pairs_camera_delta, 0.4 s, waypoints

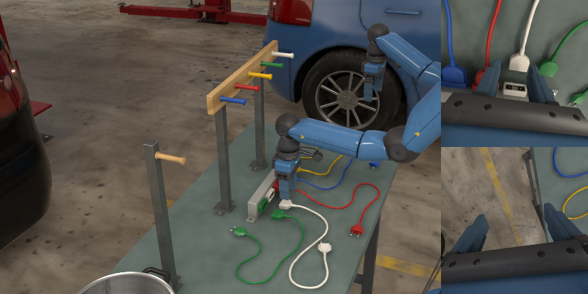R 562 -200 1943, 6 87 49, -55 44 -71, 94. L 206 133 1612, 6 87 49, -45 46 -76, 46. Base. Camera 980, -6 -87 -49

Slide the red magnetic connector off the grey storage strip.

R: position x=+0 y=+0 z=+0 | L: position x=-5 y=-26 z=+44 rotation rx=+0.0 ry=+0.1 rz=-0.1 | base forward=+0 left=+0 turn_left=+0.0
